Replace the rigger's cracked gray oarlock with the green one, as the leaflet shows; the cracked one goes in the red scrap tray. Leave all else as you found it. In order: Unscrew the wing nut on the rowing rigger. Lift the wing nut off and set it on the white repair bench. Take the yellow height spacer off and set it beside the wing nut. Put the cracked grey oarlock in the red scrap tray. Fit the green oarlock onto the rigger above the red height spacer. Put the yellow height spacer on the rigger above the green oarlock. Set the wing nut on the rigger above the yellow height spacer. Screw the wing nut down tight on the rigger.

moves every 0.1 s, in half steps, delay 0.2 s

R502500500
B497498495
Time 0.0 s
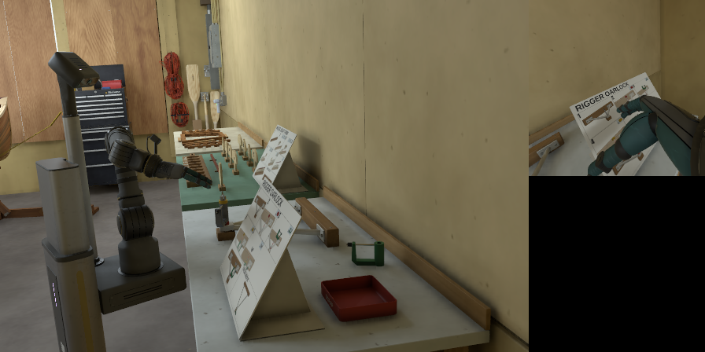C512 R447576597568555549561497420081t513490603i518589604m503590605e376557669

B488492483
B476485467
B465478452
R499500496 B456474441
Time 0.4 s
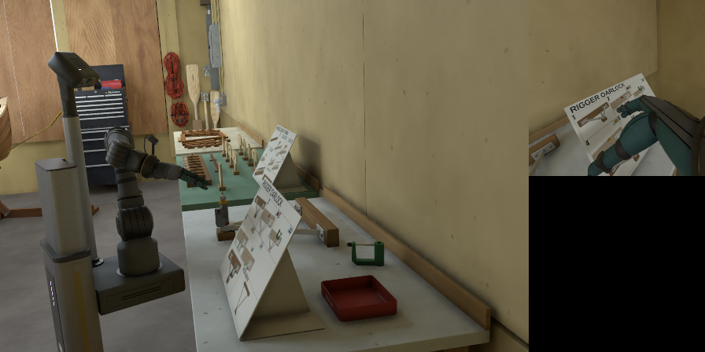C512 R442576589570555545557496418081t513490603i518589604m503590605e375557663

B450471433
B448470429
B449470430
B453472436
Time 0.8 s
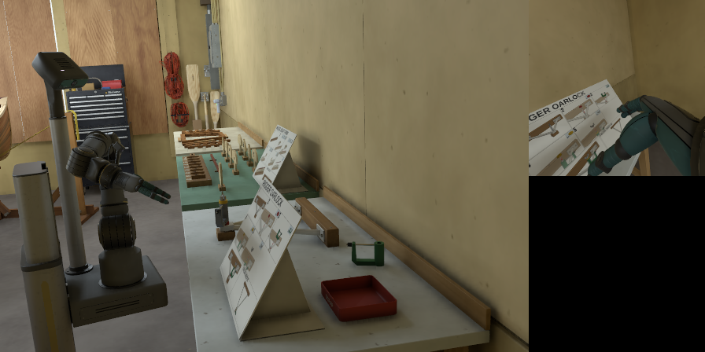C512 R419576555577555532540497408081t513490603i518589604m503590605e367557642

B460476446
B471482459
B482489475
hold
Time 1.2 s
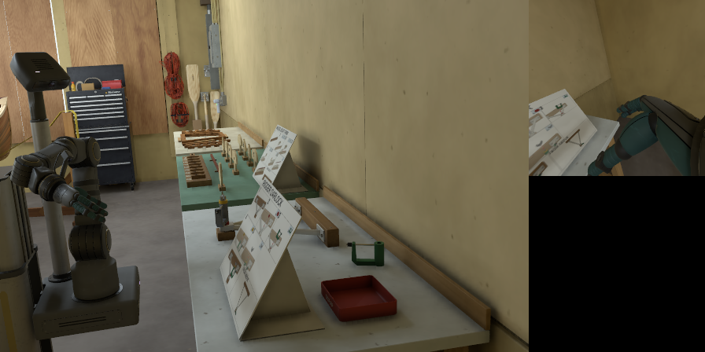C512 R394576531581555519525497403081t513490603i518589604m503590605e358557625

hold
hold
hold
hold
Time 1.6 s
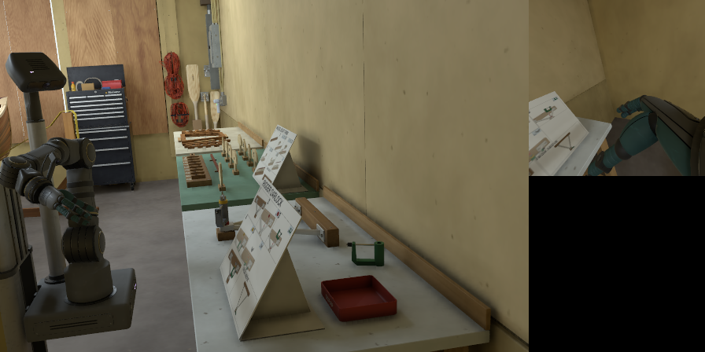C512 R392576529582555517523496403081t513490603i518589604m503590605e356557624

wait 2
Rt501500500i500501500
Rt520513502i501508497m500504499
Rt544538495i502516491m500514497
Rt549563479i504529480m500530489
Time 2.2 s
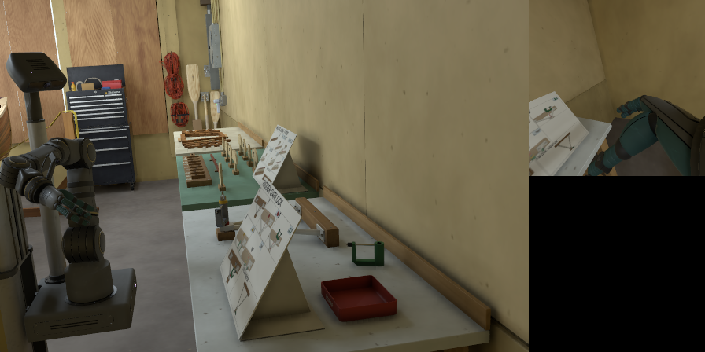C512 R392576529582555517523496403081t513490603i518589604m503590605e357557624

Rt527576463i504527479m500529487
Rt495567463i503517485m500521487
hold
Rt489515491i500501499m500506494
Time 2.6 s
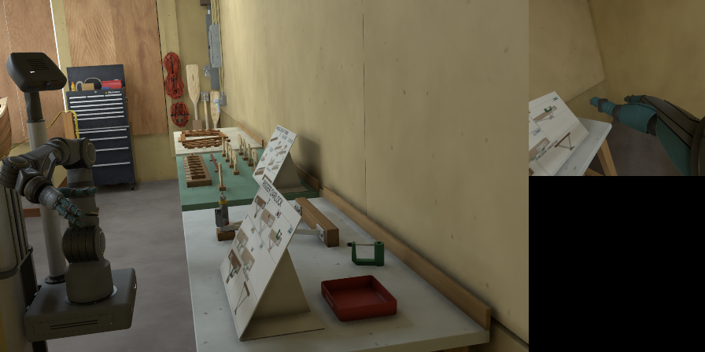C512 R392576529582555517523497403040t565568573i522618584m503622593e357557624

Rt496499503i496488511m500493506
Rt495487509i492462522m500454517
Rt486476511i492436521m501419498
Rt476466504i496436511m502424469
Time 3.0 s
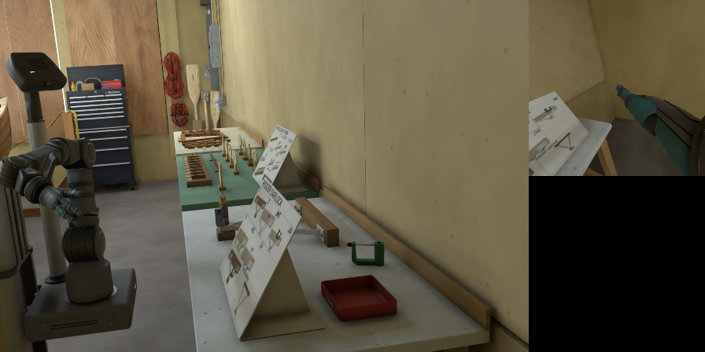C512 R392576529582555517523496403017t551580568i518607595m503613599e356557624

Rt473465495i499459501m502455460
Rt480474494i501477496
Rt488486495i501492498
Rt494494497m500499495
